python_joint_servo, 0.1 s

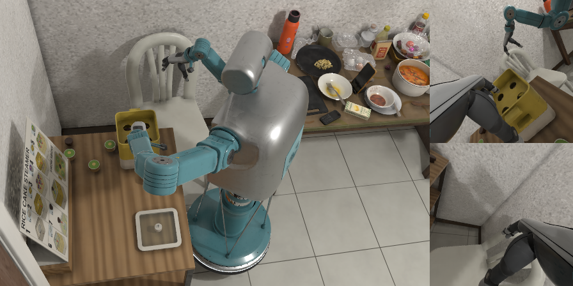R joints 29 13 -13 126 9 -108 19, 480 -201 132, 0 0 -100, 100 0 0, 96, tips 15 -12 123, 21 106 124, 4 106 125. L joints -5 124 -4 139 109 -10 -10, 380 233 206, 10 -9 -99, -62 77 -13, 71, tips 15 12 123, 15 -105 124, 6 -44 75. Torso joints 292. Base. Camera -186 1049 1624, 18 -55 -81, -88 -46 12
right.servo_j([0.508, 0.226, -0.232, 2.208, 0.155, -1.880, 0.335])
right.gripper.move(0.096)
right.move_thumb(0.015, -0.012, 0.123)
right.move_index(0.021, 0.106, 0.124)
right.move_middle(0.004, 0.106, 0.125)
left.servo_j([-0.087, 2.157, -0.062, 2.422, 1.894, -0.168, -0.183])
left.gripper.move(0.071)
left.move_thumb(0.015, 0.012, 0.123)
left.move_index(0.015, -0.105, 0.124)
left.move_middle(0.006, -0.044, 0.075)
torso.move(0.292)
base.move(0.000, 0.000, 0.000)

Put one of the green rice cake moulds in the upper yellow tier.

right.servo_j([0.508, 0.226, -0.233, 2.208, 0.155, -1.880, 0.335])
left.servo_j([-0.078, 2.130, -0.058, 2.412, 1.903, -0.199, -0.202])
left.gripper.move(0.072)
left.move_index(0.015, -0.106, 0.124)
left.move_middle(0.006, -0.044, 0.074)
